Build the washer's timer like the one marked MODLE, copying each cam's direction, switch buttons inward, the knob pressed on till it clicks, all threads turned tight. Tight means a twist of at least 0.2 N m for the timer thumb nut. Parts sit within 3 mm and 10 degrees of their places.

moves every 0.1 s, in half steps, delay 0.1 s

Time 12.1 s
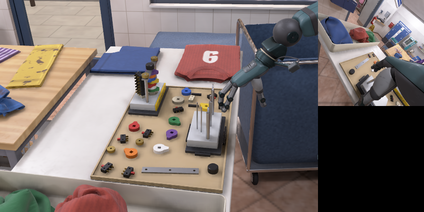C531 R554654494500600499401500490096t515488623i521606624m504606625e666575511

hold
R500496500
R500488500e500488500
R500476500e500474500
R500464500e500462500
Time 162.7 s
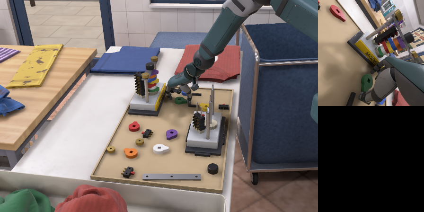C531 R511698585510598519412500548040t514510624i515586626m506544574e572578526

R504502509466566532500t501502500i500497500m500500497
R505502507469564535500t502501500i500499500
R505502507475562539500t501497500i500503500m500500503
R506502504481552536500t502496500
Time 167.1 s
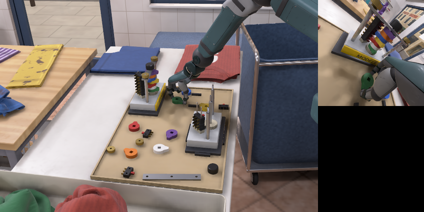C531 R510698585502600503426500568030t515516624i515578625m506544571e573579527

R543484504500506500500m500500498
R571486503500510500500
R593492504500514500500
R606496505500516500500
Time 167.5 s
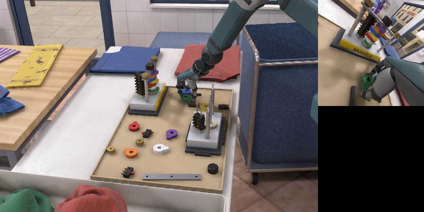C531 R521696586502600503430500571030t515516625i515577626m506544569e577574527

R602502505499516498500
R587506505499514498500
R564510503499510498500
R542514502499506498500
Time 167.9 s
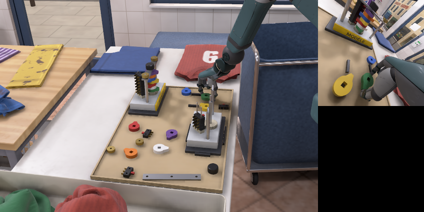C531 R540696586502600502438500578030t515515625i515577626m506544569e585568529

R522514501504494494500
R506508500513474486500
R499504498520462481500
R498504494520462481500
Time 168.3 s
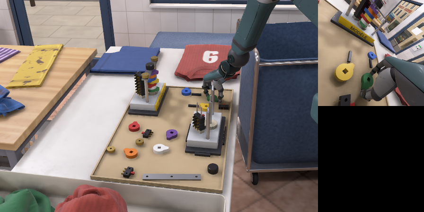C531 R544698587508599509430499572030t515515625i515577626m506544569e586568530

R498504494515472485500
R499504498509484492500
R499504498505492496500
hold
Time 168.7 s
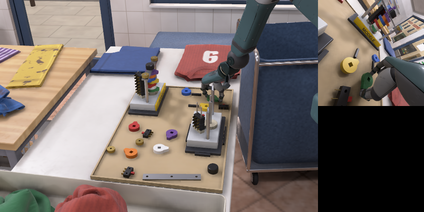C531 R544698586514597520419500559030t516516625i515577626m506544569e585568530

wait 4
Rt499502500i500498500
Rt501500500i500499500
Rt500498500i500502500
Rt500495500i500505500
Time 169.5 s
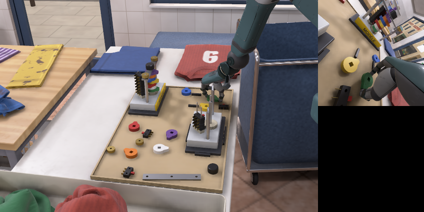C531 R544698586515597521418500558030t516516625i515578626m506544569e585568529

Rt499492500i500507500m500500501
Rt499491500i500507500m500500503
Rt499492500i500506500m500500504
Rt499495500i500506500m500500504
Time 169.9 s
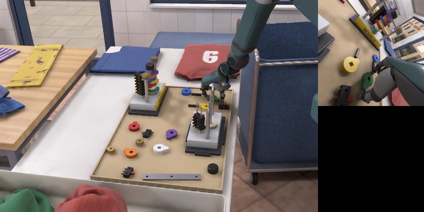C531 R544698586515597521418500558039t516509625i515582626m506544570e585568529

Rt500501500i501506499
Rm500500502
Rt500503500
Rt500504500i500497500
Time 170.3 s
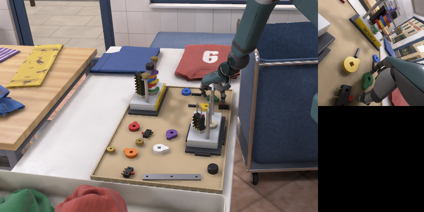C531 R544698586515597521418500558044t515506624i515587625m506543574e585568530

R499500503493510505500i500494500m500500497
R499500507482528514500i500493501
R501500508474548526500t501503500m500500497
R503502507470564537500t501503500m500500497
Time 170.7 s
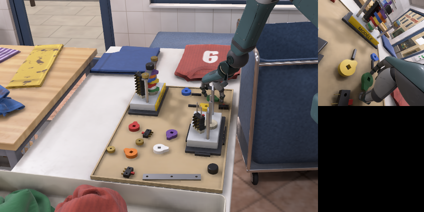C531 R544698587511599511427500568038t515510624i516582625m506544572e586568530

R504502509470572543500t500499500i499503500m500500503
R506502508475574548500i499505500
R507504506480564545500
R506504500488548538500t502499500i500502500
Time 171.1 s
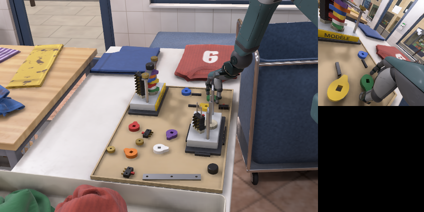C531 R543698587480598494470500595039t514510624i515584626m506543574e588569532

R504504500496530526500
R503504501499516513500t502499500i500499500
R503504501500506504500
R500502500501502502500
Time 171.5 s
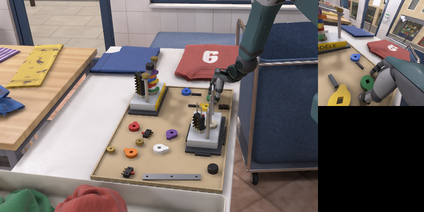C531 R543698587463593496489500599041t515509624i515585626m506544574e588570533

Rt501500500
hold
Rt501501500i500499499
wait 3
R501502502t500501500
Rt499505500i500494500
hold
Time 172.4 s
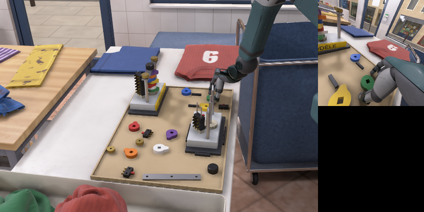C531 R543698587463593496489500599040t516509624i515584625m506544574e588570533

hold
Ri500496500
R501490502i500496500
R500470500t499500500i500496500
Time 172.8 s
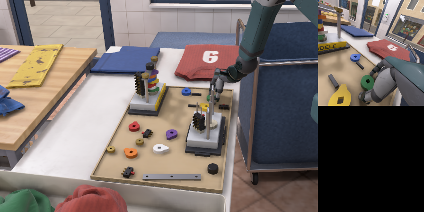C531 R543698587463593496489500599036t516510624i515578625m506544574e588570533

R500442494i500496500
R499414483500498500500t500497500i500496500
R495398467500494500500
R492392449500492500500i500497500
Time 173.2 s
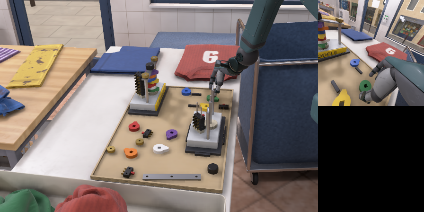C531 R543687586463593496488500599033t515510624i515573625m506544574e591561527

R487400429500490500500i500497500
R487410412500486500500
R483426399499484498500i500497500
R482440390497482499500i500497500
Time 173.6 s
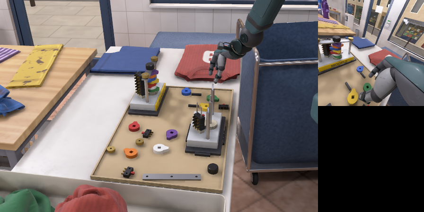C531 R542666572463593494481499598032t515510624i515570625m506543574e598545511

R479452383498480501500
R476464378500476500500t501502500i500501500
R476480378499474498500t500507500i500498500m500500499
R479494383497476499500i499497500m500500501
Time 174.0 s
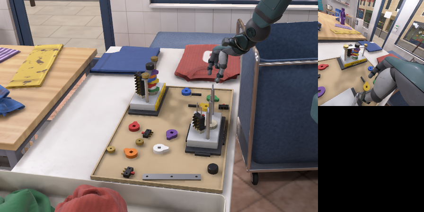C531 R538656549464593489467499595031t515510624i515568625m506543574e605536494

R481506404498480501500t500507500i500497500m500500501
R486514430498484501500t500506500i500496500m500500501
R489516459t500505500i500496500
R493512479498496501500t500505500
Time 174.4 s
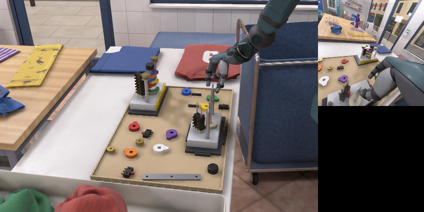C531 R536656530467593483454500589022t515518624i515566625m506543575e606534487

R496506491500498500500t500505500i500496500
R498502494t500505500i500496500
Rt500505500
Rt500505500i501496500
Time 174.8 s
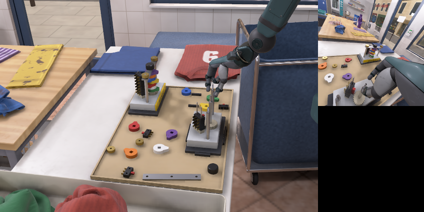C531 R535658527467593482452500588014t515523624i515561625m506543575e605534487

Rt500505500i501496500
Rt500505500i501496500
Rt500505500i500496500
Rt500505500i500496500
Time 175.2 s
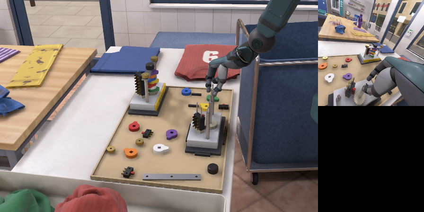C531 R535658527467593482452500588006t515529624i516557625m506543575e605534487

Rt500505500i500496500
Rt500505500i501496500
Rt500501500i500499500
Rt500488500i499519500
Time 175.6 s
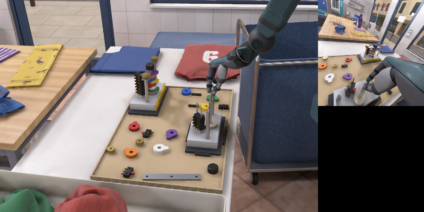C531 R535658527467593482452500588000t516535624i517553626m506543575e605534487

Rt500479500i499525500
Ri499525499
hold
R502494521500504500500
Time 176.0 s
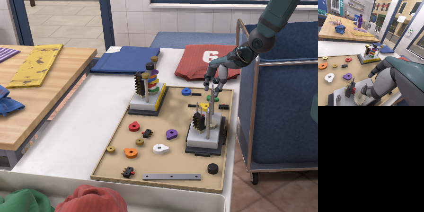C531 R535658527467593482452500588024t516519625i516573626m506543575e605534487

R507486547500512500500
R513484581500518500500
R517492608500524500500
R518502625500526500500
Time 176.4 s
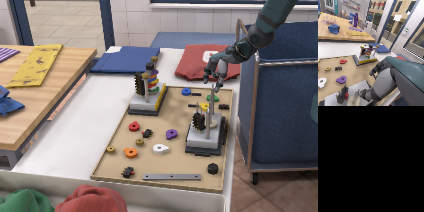C531 R536655536466593484459500591032t515514624i515579625m506543575e606534489

R520514630500526500500
R522530630502524499500
R523544627502520499500
R521564617502518499500
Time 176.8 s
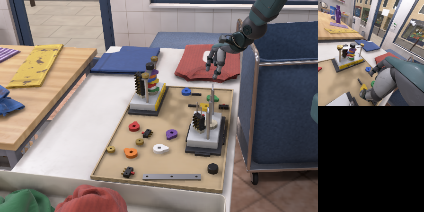C531 R539658562464593490476501597032t515514624i515579625m506543575e602539501

R520582603502516499500
R516600580502512499500
R514608559503508501500
R510598535503506501500
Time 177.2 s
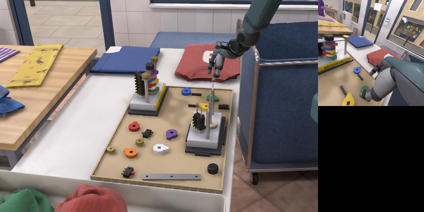C531 R542674582463593494486501599032t515514624i515579625m506543575e595551519

R507576517
R504546505
R503522503
R503508501
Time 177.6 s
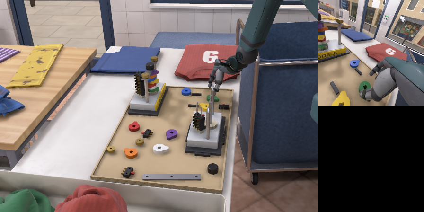C531 R543690587463593496489500599032t515514624i515579625m506543575e590563529

hold
hold
hold
hold
R500516500
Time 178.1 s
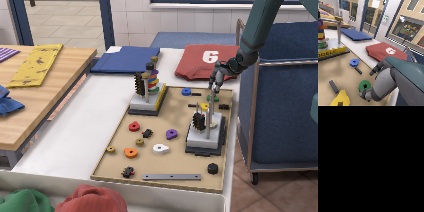C531 R543691587463593496489500599032t515514624i515579625m506543575e590564529

R500532500
R500536500
R500528500
R502518499
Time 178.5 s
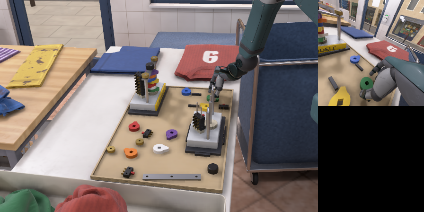C531 R543697587463593496489500599032t515514624i515579625m506543575e589568532

hold
R500502500
R500502500
Rt499501500
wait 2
Rt500506500i500495500
Rt500505500
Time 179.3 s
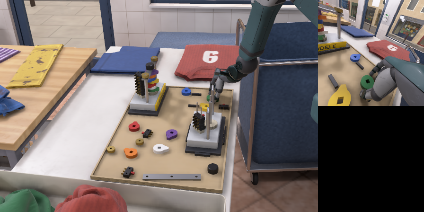C531 R543698587463593496489500599031t515515624i515579625m506543575e588570533

Ri500495500
R501502502500500500500t500505500i500495500
Ri500495500
Ri500495500
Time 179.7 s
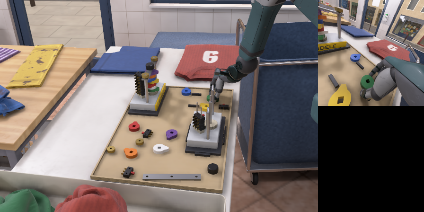C531 R544698587463593496489500599027t516516625i516573625m506543575e588570533

Rt499506500i499495500
Ri499495500
Rt500503500i500499500
Rt500507499i501496499m500500498
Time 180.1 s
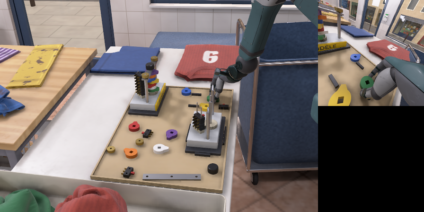C531 R543698587463593496489500599024t515517625i515569626m506543575e588570533

Rt500511498i501492498m500500497
Rt500513497i501490497m500500497
Rm500500497
Rt500513498i501489498m500500497
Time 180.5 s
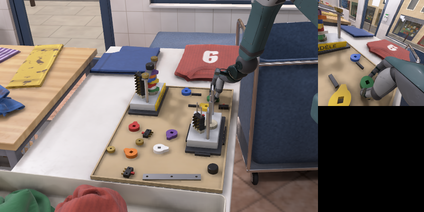C531 R543698587463593496489500599023t516518624i515568625m506543572e588570533

Rm500500497
Rm500500497
hold
Rm500500497
hold
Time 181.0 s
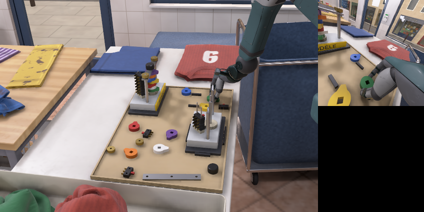C531 R543698587463593496489500599022t516518625i515567625m506544568e588570533

R500490500m500500497
R500470500
R498440496t500511498i502491497m500501498
R499410487500498500500t500508499i501494498
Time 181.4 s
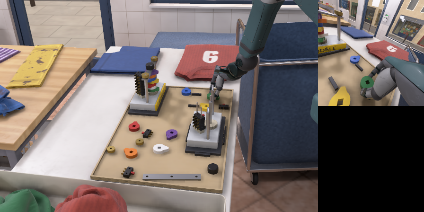C531 R544694587463593496489500599022t515519624i515568626m506544565e589568531

R495392474500496500500t500507499i501495499m500501500
R493384457500494500500i501494499m500500501
R489392439500492500500t500508499i501492499
R487404419499488498500t501509499i501491498
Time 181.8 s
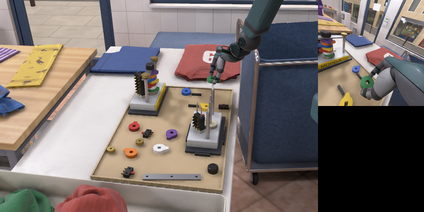C531 R543672581463593495486499599023t515519624i515569626m506545564e595552519

R484424400497484499500t501510499i501490498m500500499
R481442389498482501500t501511498i501489497
R479462379500478500500t501512498i501488497m500501498
R477480373500476500500
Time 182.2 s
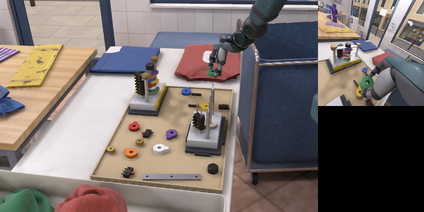C531 R540657560464593491475499597022t515519624i515568625m506544564e602539502

R477494373497474499500
R477504379497474499500
R480510397498478501500
R483512425498484501500
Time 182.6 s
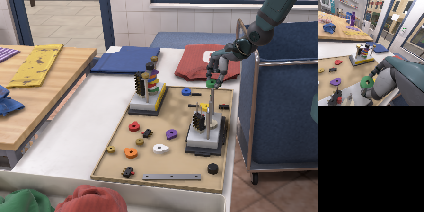C531 R537656536466593485458500591023t515519624i515568625m506545563e606534490

R489510453498490501500
R494506474500494500500t501511499i502490498
R495502489t501507499i501494499
Rt501506499i501495499m500499502
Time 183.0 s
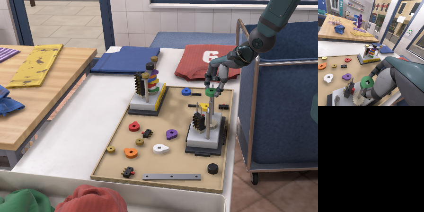C531 R535657527467593483452500588023t515519625i515568625m506545563e605534487

Rm500499503
R499500498i501494499
R499500498m500500502
hold
hold
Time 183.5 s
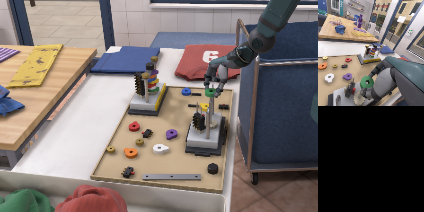C531 R535657527467593482452500588023t515519624i515569626m506544566e605534487

R500510500498502501500
R500522500499504503500
R498532501499502503500
R500538500
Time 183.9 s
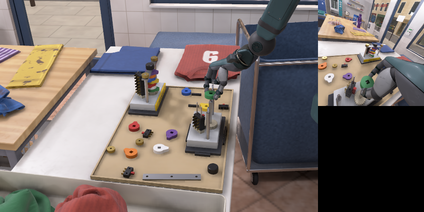C531 R535660527466592482453500588023t515519624i515569626m506544566e603535489

R500544500
R500552500
R500570500i501492498
R500584500t501507499i501491498
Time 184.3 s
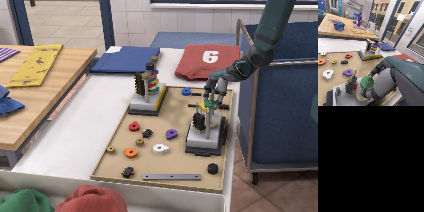C531 R534670527466592482453500588023t515519624i515570626m506544566e595539495

R500576500t501508499i501490498m500500499
R502558499t501509499i501490498m500500498
R502532499t501511499i501489498
Rt501509499m500500498
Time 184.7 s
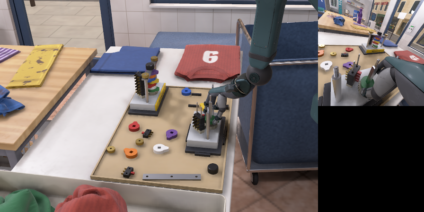C531 R535685527466592482453500588022t515519624i515569626m506544565e582550503

Rt501508499i502490498
Rt500505499i501493498
Rt501504500i501495499m500500501
Rt500501500i500498500m500500501
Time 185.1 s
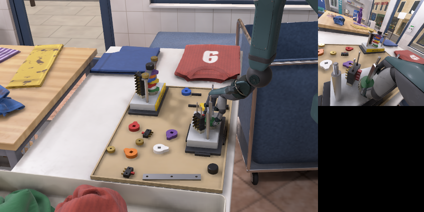C531 R534685527466592482453500588023t515519625i515569625m507544563e581551504

Rt500499500i500501500
Rt500497500i500503500
Rt500495500i500505500m500500499
Rt500487499i500517499m500499504
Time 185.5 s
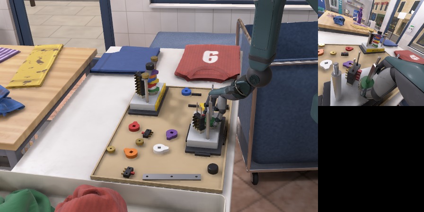C531 R535685527466592482453500588026t515517625i515572626m506544564e581551504

Rt500492500i500513500m500500506
Rt500496500m500500506
Ri500501500m500500506
hold
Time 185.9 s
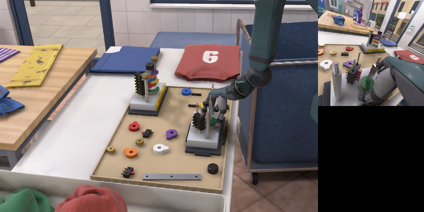C531 R535685527466592482453500588041t515509625i515585626m506544570e581551504

Rm500500503
Rm500500502
R500494500
R500470500
R500442500
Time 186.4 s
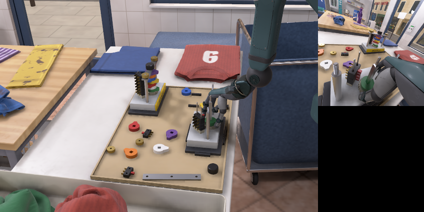C531 R534685527466592482453500588040t515509625i515584625m506544574e581551504

R500414500
R499404498
R489422494500498500500
R476454489500494500500
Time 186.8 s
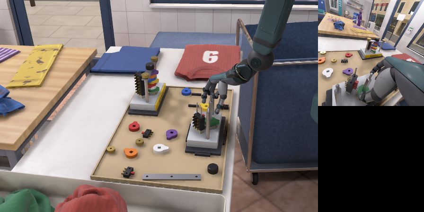C531 R534669527465592482453500588040t515509625i515584625m506544574e594540495

R461482484499490498500
R450498480499488498500
R441508473505480496500
R430514469512468493500
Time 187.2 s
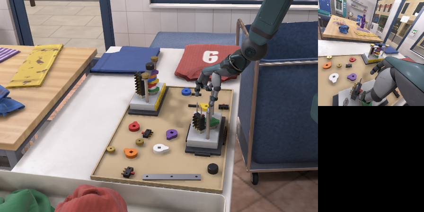C531 R527663524467592480448500585040t515509625i515584625m506544574e597537491

R414524460525446483500
R402534453539426475500
R400544449547416473500
R407554450548414475500
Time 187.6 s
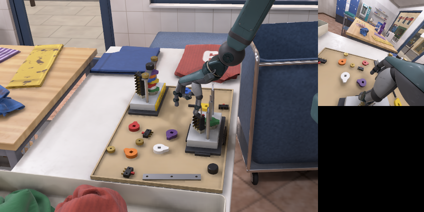C531 R511668517485598488421496561040t515509625i515584625m506544574e585543490

R420572454542426480500
R433586461532442484500
R456578473518466492500
R479560485508486499500
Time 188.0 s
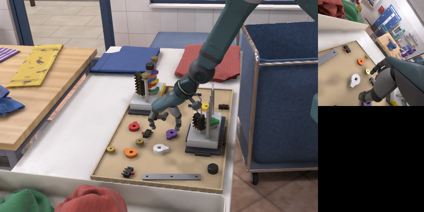C531 R495682510501599514401500511040t515509625i515584625m506544574e569555489

R495534493
R500516496
R499504498
R500502500500500500500
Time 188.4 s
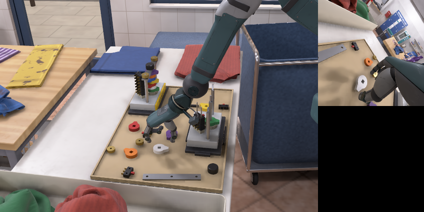C531 R492691508501598517400500504040t515509625i515584625m506544574e563562490

hold
R500500500
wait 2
R498516501
R497530499
